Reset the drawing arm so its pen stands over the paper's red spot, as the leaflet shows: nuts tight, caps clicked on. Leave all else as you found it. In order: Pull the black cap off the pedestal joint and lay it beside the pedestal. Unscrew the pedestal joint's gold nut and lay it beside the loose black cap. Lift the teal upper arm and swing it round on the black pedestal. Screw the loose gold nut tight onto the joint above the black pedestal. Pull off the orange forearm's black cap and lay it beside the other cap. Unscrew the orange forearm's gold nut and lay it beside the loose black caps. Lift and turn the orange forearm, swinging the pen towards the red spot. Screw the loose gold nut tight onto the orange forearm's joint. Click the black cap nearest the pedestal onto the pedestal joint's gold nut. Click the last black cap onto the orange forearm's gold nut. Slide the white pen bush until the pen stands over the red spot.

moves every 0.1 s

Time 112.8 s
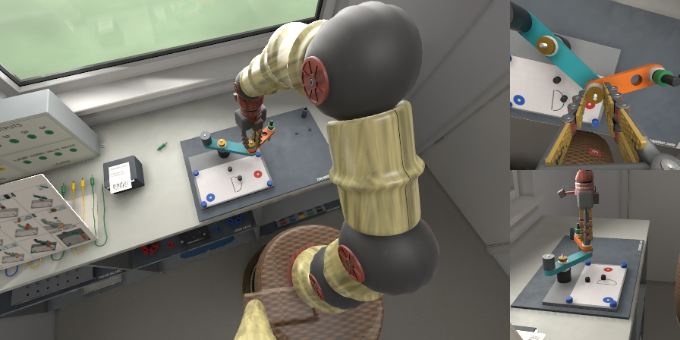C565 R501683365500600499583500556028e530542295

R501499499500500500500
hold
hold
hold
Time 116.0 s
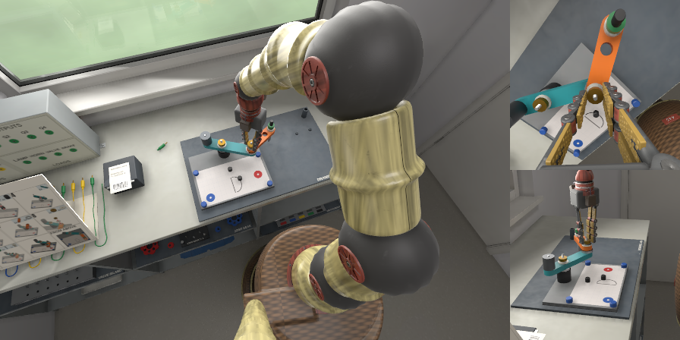C565 R501683365500600500590500457027e530542294

hold
hold
R501498499500500500500
R501498499500504500500
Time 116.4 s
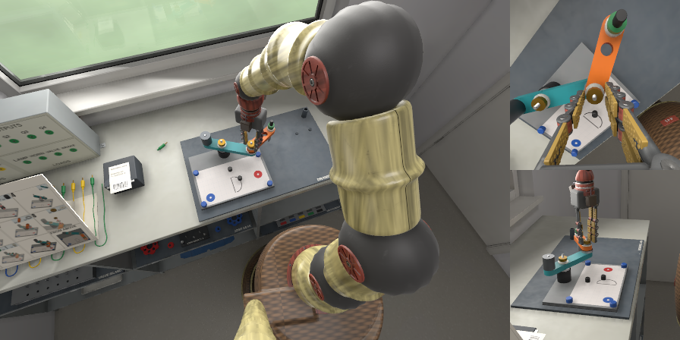C565 R501683365500600500591500459036e530542294

R501498499500522500500
R501498499500543500500
R501498499500556500500
R501498499500559500500
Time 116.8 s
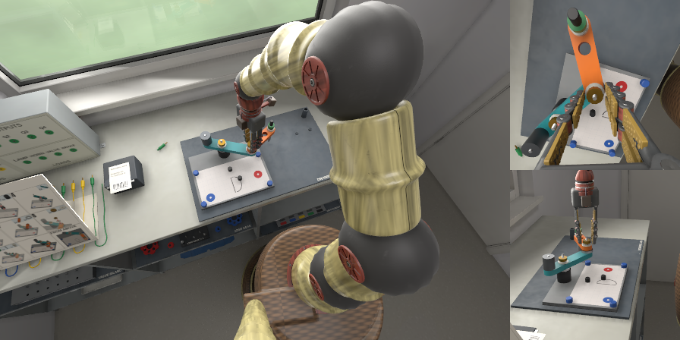C565 R501683365500600499553500415036e530542294

R501498499500559500500
R501498499500558500500
R501499499500558500500
R501499499500558500500
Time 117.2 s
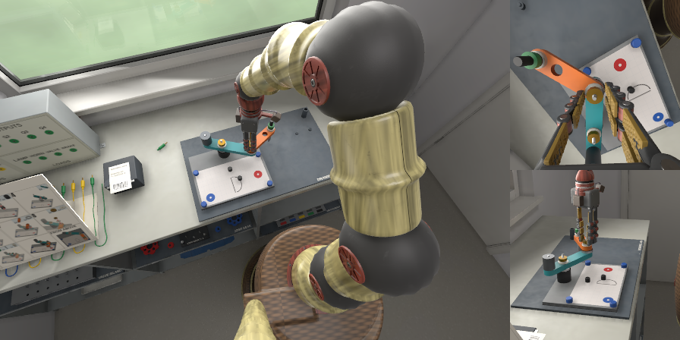C565 R501683365500600500475500403036e530542294

R501498500500559500500
R501498500500559500500
R501498499500558500500
R501498499500558500500
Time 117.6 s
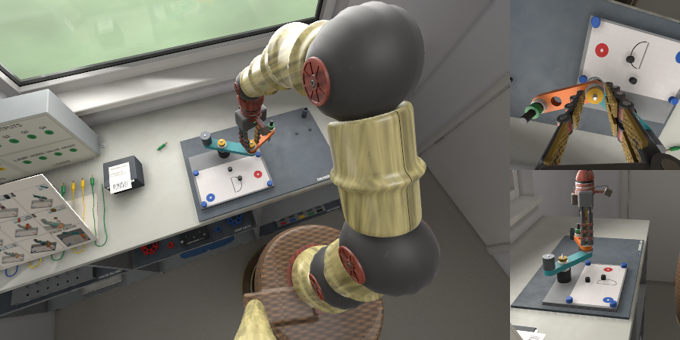C565 R501683365500600500418500443036e530542294

R501498499500558500500
R501498499500559500500
R501499499500559500500
R501498499500559500500
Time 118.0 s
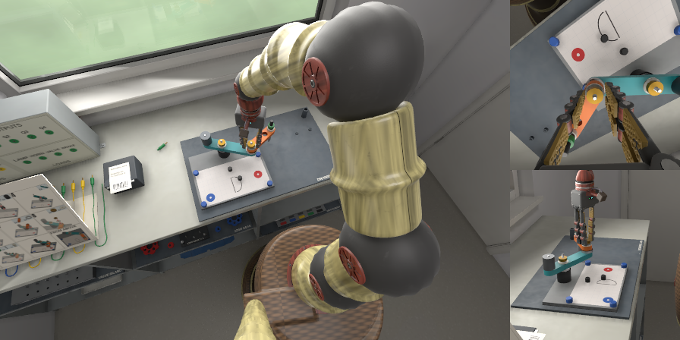C565 R501683365500600500405500530036e530542294

R501498499500558500500
R501498499500558500500
R502499499500558500500
R502499499500559500500
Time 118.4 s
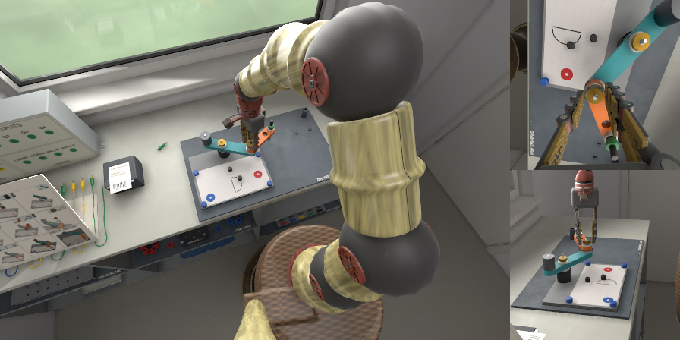C565 R501683365501600500456500590036e530542294

R501498499500559500500
R501498499500558500500
R501498499500558500500
R501498499500559500483
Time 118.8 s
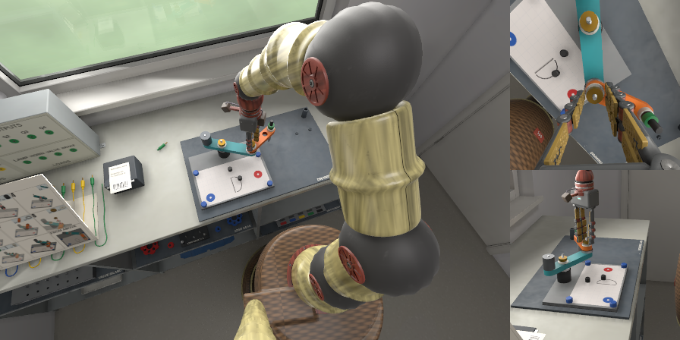C565 R501683365501600500534500594036e530542294

R501498499500559500500
R501499499500555500500
R501499499501536500500
hold
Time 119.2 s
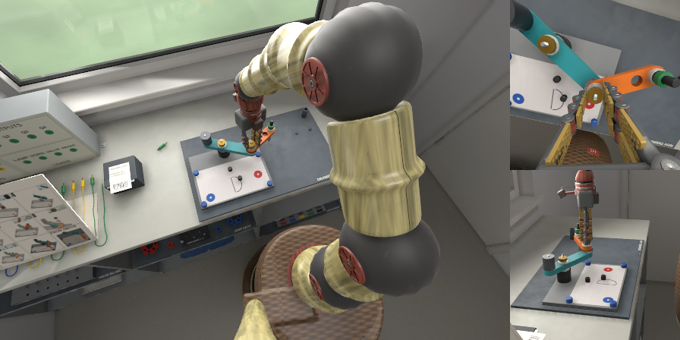C565 R501683365500600500583500556028e530542294

hold
R502498500500500500500
hold
hold
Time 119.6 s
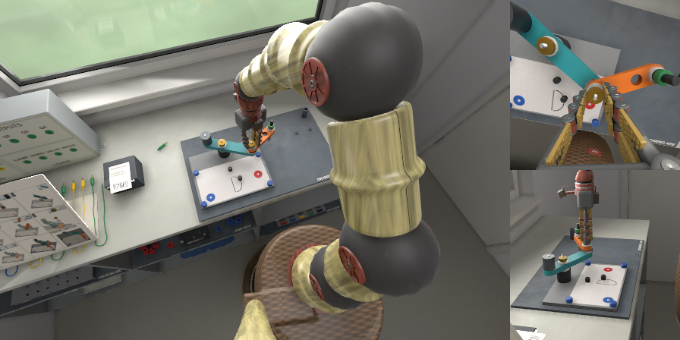C565 R501683365500600500583500556027e530542294

hold
R502498499500477500500
R502498499500455500500
R502498499500442500500
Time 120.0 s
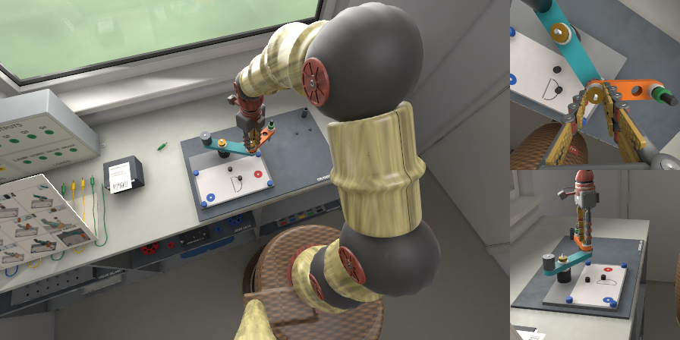C565 R501683365500600500557500582027e530542294

R501498499500441500500
R501498499500440500500
R501498499500440501500
R501498499500441501500
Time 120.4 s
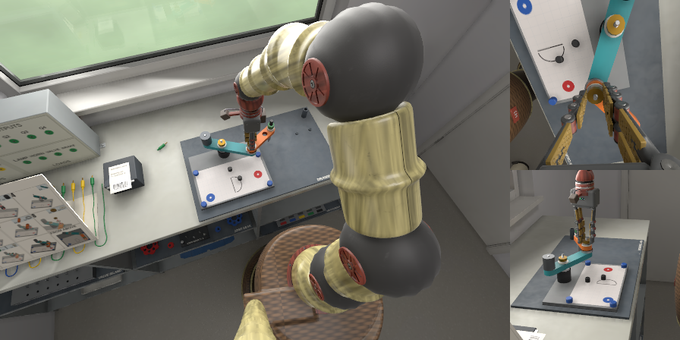C565 R501683365500600500478500598027e530542294

R501498499500442500500
R501498499500441500500
R501498499500441500500
R501498499500441500500
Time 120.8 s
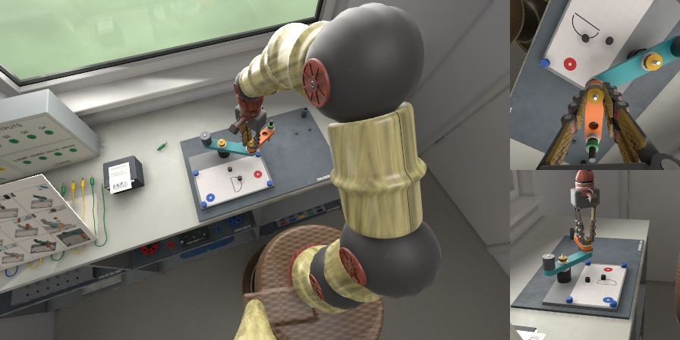C565 R501683365500600500414500551027e530542294

R501498499500442500500
R501498499500442501500
R501498499500442501500
R500498499500441500500
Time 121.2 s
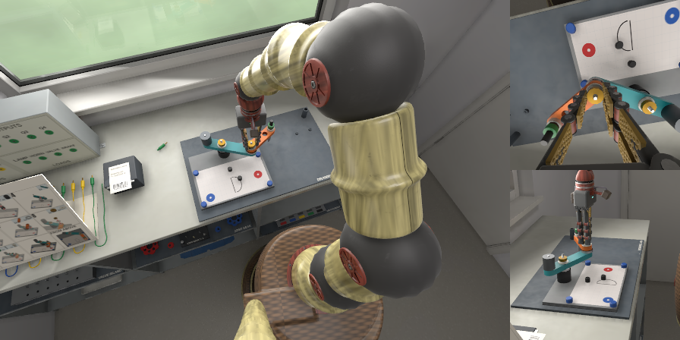C565 R501683365500600500403500474027e530542293

R500498498500441500500
R501498498500441500490
R501498498500442501500
R501498498500442500500
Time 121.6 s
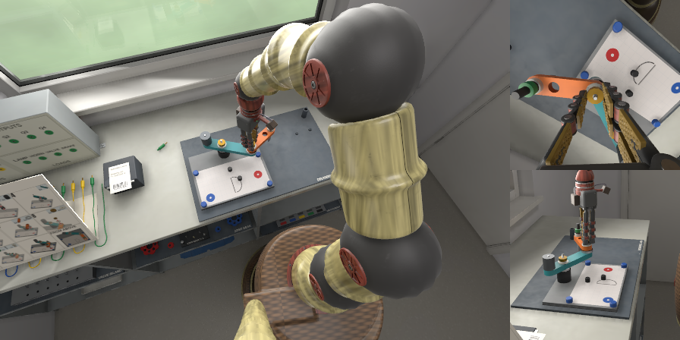C565 R501683365500600500452500412027e530542293

R501498498500441500500
R501498498500441500500
R501498498500442500500
R501498498500442500500
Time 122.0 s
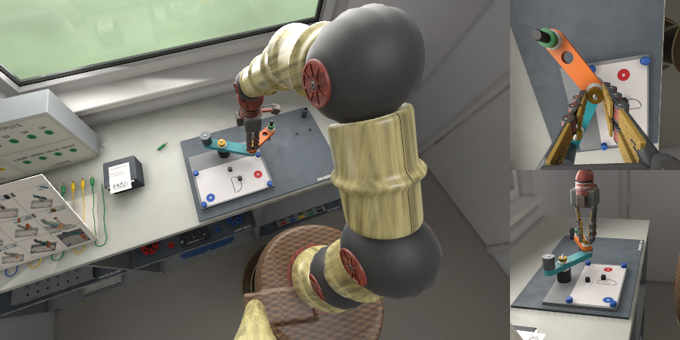C565 R501683365500600500531500405027e530542293

R502498498500441500500
R502498499500441500500
R502498499500445500515
R502498499500464500509
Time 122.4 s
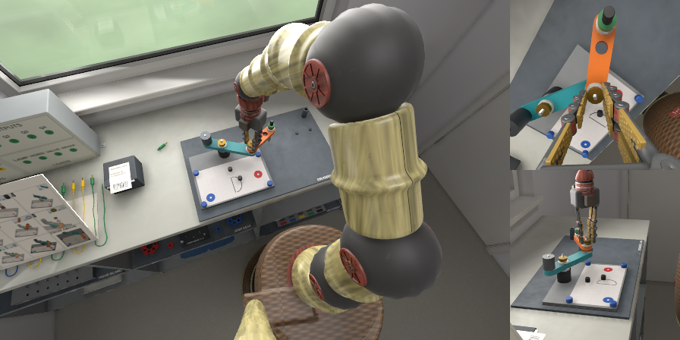C565 R501683365500600500589500454027e530542294

R502498499500485500500
hold
hold
hold
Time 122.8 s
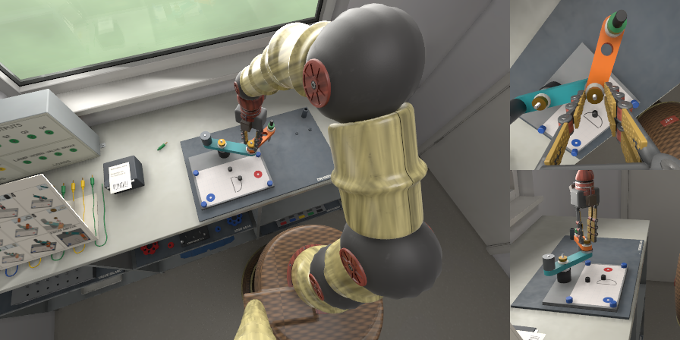C565 R501683365500600500591500459036e530542294

hold
hold
R501499499500504500500
R501498499500522500500
R501498499500543500500
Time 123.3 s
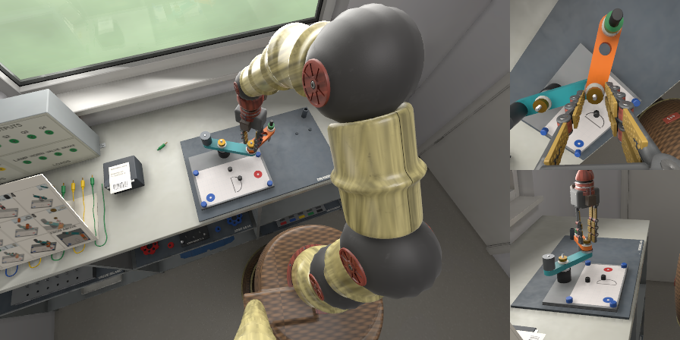C565 R501683365500600500586500449036e530542294

R501498499500556500500
R501499499500558500500
R501499499500558500500
R501498499500559500500
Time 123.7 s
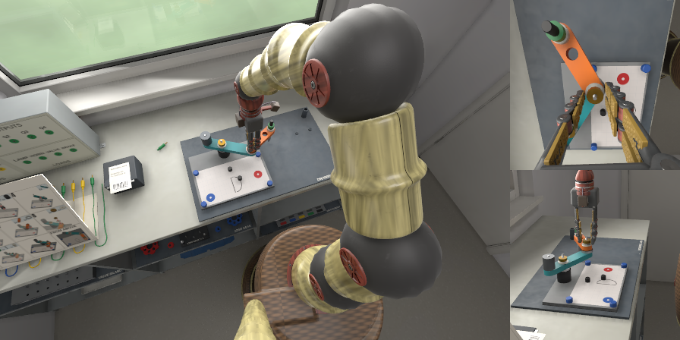C565 R501683365500600500535500406036e530542294

R501498499500559500500
R501498499500559500500
R501499499500558500500
R501499499500558500500
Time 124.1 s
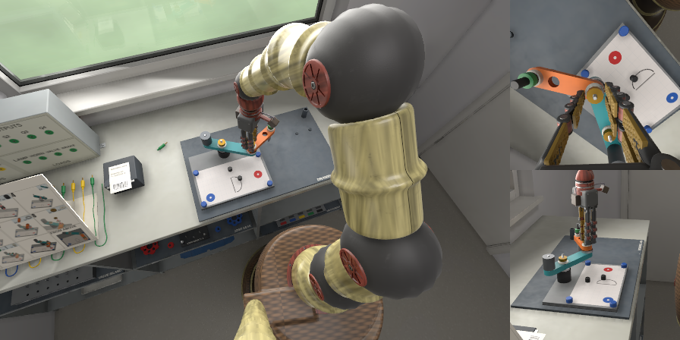C565 R501683365500600500447500415036e530542294

R502498499500558500500
R502498499500559500500
R501498499500559500500
R501499499500559500500
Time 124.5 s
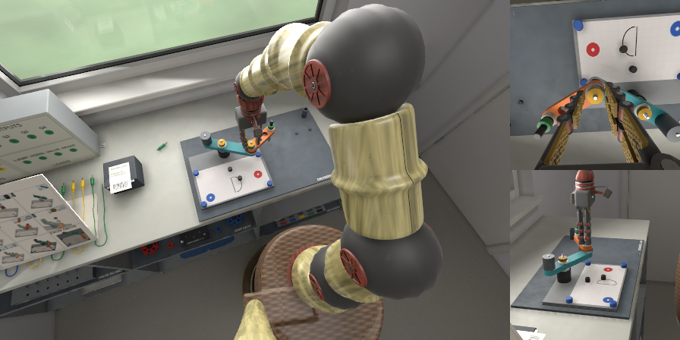C565 R501683365500600500405500470036e530542293

R501498499500558500500
R501498499500558500500
R501498499500558500500
R501499499500559500500
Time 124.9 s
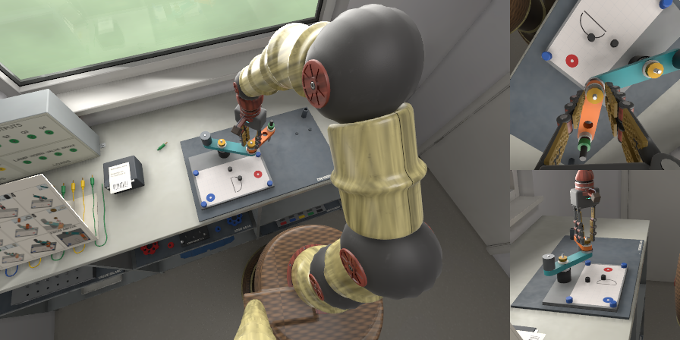C565 R501683365501600500412500548036e530542294

R501499499500559500500
R501498499500558500500
R501498499500558500500
R501498499500558500500
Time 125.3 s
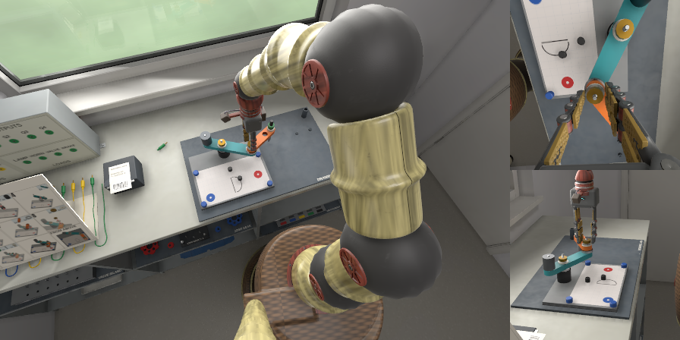C565 R501683365501600500484501599036e530542294

R501498499501559500500
R501498499501559500483
R501498499500559500500
R501499499500555500500
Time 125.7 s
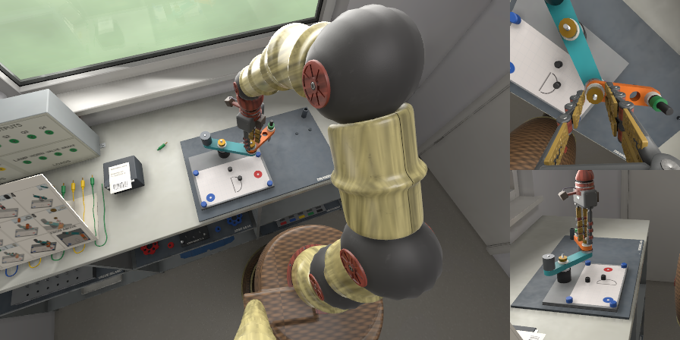C565 R501683365500600500561500579036e530542294

R501499499500536500500
hold
hold
hold
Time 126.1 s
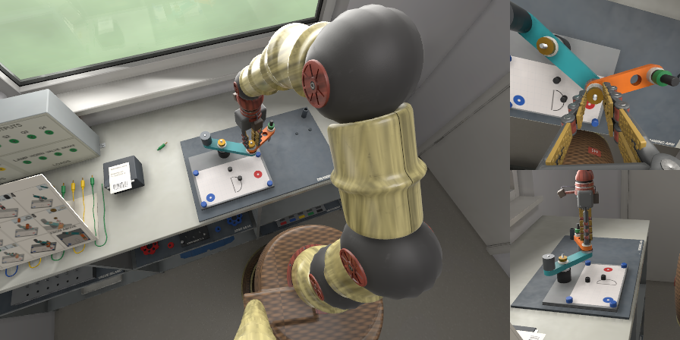C565 R501683365500600500583500556027e530542294

hold
hold
R501498499500478500500
R501498499500456500490
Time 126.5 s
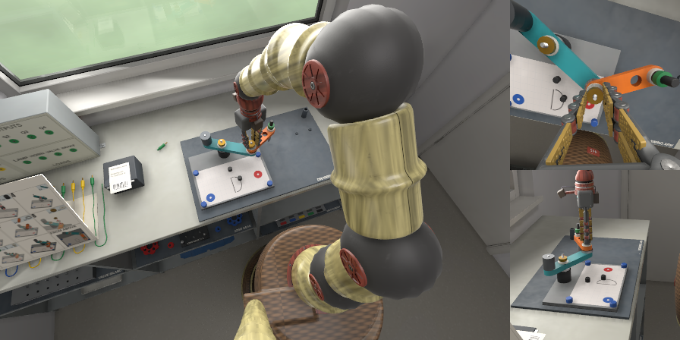C565 R501683365500600500578500563027e530542294

R501498499500443500500
R502498499500442501500
R502498499500442501500
R502498499500442500500
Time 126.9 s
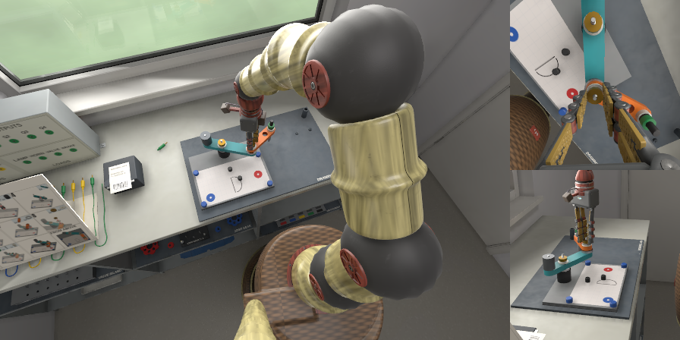C565 R501683365500600500509500600027e530542293

R502498499500442500500
R502498499500442500500
R502498499500442500500
R501498499500442501500
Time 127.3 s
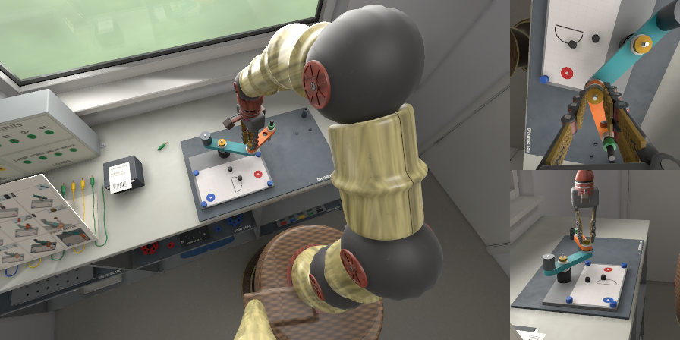C565 R501683365500600500435500576027e530542293

R501498499500442501500
R501498499500442500500
R501498499500442500500
R501498499500442501500
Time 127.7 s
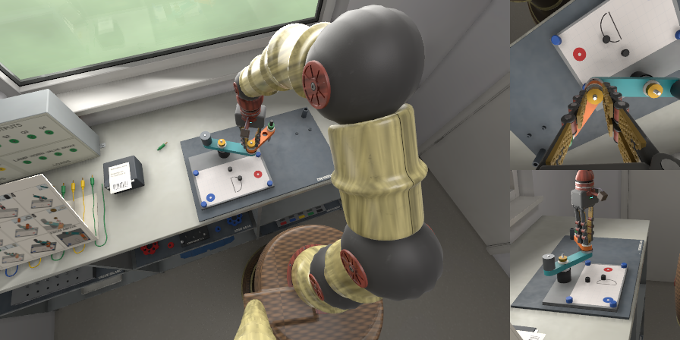C565 R501683365500600500400500506027e530542293

R501498499500442501500
R501498499500442500500
R501498499500442501500
R501498499500442501500
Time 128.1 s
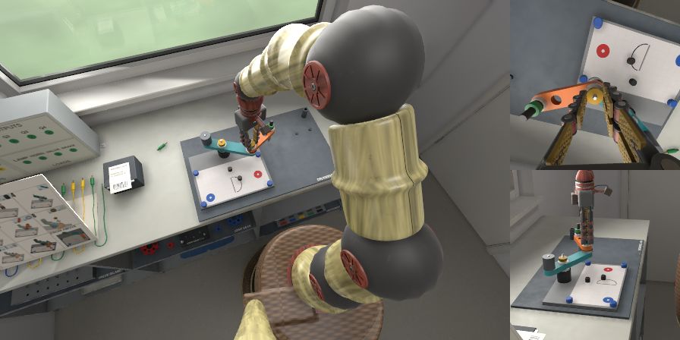C565 R501683365500600500426500432027e530542293

R501498499500442500500
R501498499500442500500
R501498499500442500500
R501498499500442500500
